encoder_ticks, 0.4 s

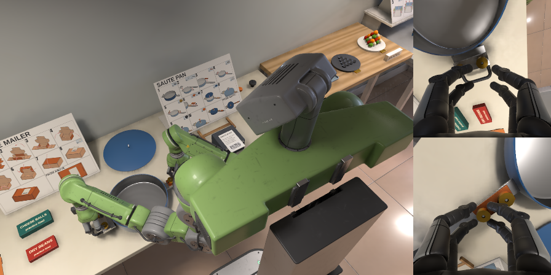R joints -39 26 11 70 128 137 110, 477 125 887, 0 0 -100, 53 85 0, 18, tips 19 -17 146, 18 17 147, -18 17 146, -18 -17 147. L joints 42 1 52 58 125 142 67, 418 506 918, 0 0 -100, -97 25 0, 33, tips 18 24 146, 18 -25 146, -18 -24 147, -18 24 147. Torso joints 757. Base. Camera -262 354 2041, 57 -28 -77, -48 -88 -3
1602,2347,2178,2844,3507,3604,3295,18,19,-17,146,18,17,147,-18,17,146,-18,-17,147,2531,2054,2637,2705,3466,3664,2815,33,18,24,146,18,-25,146,-18,-24,147,-18,24,147,757,0,0,2048

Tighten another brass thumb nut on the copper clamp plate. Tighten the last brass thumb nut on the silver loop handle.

1603,2332,2227,2799,3513,3593,2803,29,19,-24,146,18,23,146,-18,24,146,-18,-24,147,2531,2054,2637,2704,3466,3664,2815,32,18,24,146,18,-25,146,-18,-23,147,-18,24,147,757,0,0,2048
